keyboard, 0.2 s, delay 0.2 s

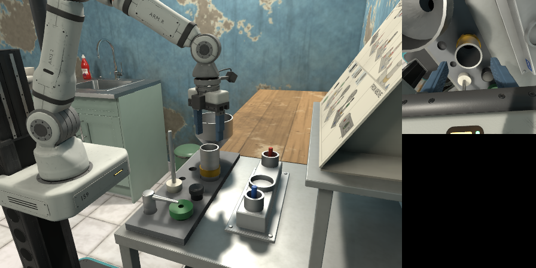R 12 260 701, 0 100 0, 68 0 -73, 69. Camera 417, -1 35 94, 100 4 0

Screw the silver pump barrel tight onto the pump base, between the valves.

> f22
